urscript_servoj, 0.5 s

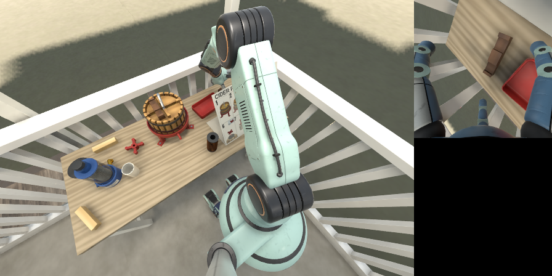R joints 15 41 86 -50 39 -71, 551 -294 116, 11 -56 -82, -4 82 -57, 142, tips 0 -88 143, 76 44 143, -76 44 143. Torso joints 246. Base. Camera 28 175 714, 39 -25 -89, -54 -84 0
servoj([0.2694, 0.7084, 1.5083, -0.8713, 0.6806, -1.2360])
rq_move(0)
set_thumb([0.000, -0.088, 0.143])
set_index([0.076, 0.044, 0.143])
set_middle([-0.076, 0.044, 0.143])
set_torso([0.246])
set_base([0.000, 0.000, 0.0000])

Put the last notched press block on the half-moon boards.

servoj([0.2980, 0.7261, 1.5358, -1.0117, 0.5967, -1.3037])
rq_move(1)
set_base([0.000, 0.000, -0.0001])
